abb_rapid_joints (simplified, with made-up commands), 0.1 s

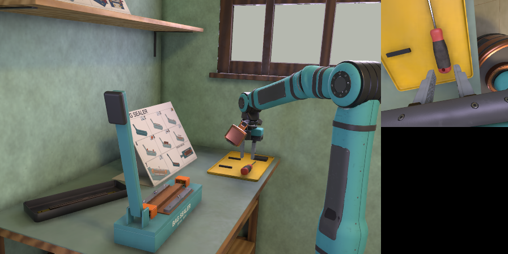R joints 31 -5 113 0 72 -136, 515 -270 885, 0 0 -100, -97 -26 0, 33. Camera -184 1004 1305, 61 -77 -21, -78 -63 3
MoveAbsJ [30.7,-5.3,113.2,0.0,71.7,-135.7], v10, fine, tool0;
g_MoveTo 33.5;

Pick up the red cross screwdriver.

MoveAbsJ [30.6,-4.5,115.0,0.0,69.2,-135.7], v80, fine, tool0;
g_MoveTo 53.6;
